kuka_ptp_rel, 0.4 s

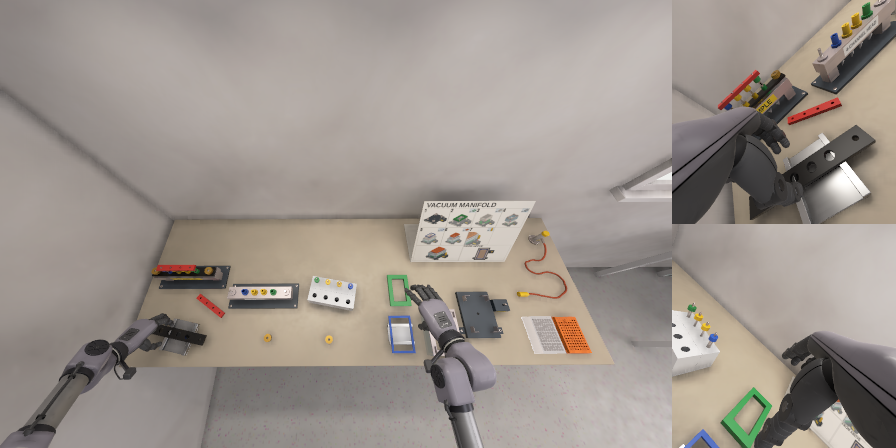R joints -38 9 127 22 -33 -18, 325 -255 208, 33 9 -94, 91 25 34, 96, tips 15 -12 123, 26 105 124, 5 106 125, -16 106 122, -40 102 103. L joints -26 55 70 108 -28 -65, 256 613 82, 0 0 -100, -98 19 0, 50, tips 15 -14 124, 23 -79 125, 5 -79 125, -11 -40 66, -27 -38 59. Torso joints 723. Base. Head 0 62. Camera 224 0 968, 47 0 -88, 0 -100 0

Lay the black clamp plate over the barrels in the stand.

L: PTP_REL {A1 7.16, A2 -5.00, A3 -8.53, A4 -1.59, A5 -4.22, A6 -6.09}
L: GRIP(44.2)
L: SET_thumb({thumb_x -0.1, thumb_y -3.2, thumb_z 0.0})
L: SET_index({index_x -0.1, index_y 1.6, index_z 0.0})
L: SET_middle({middle_x 0.0, middle_y 1.5, middle_z 0.0})
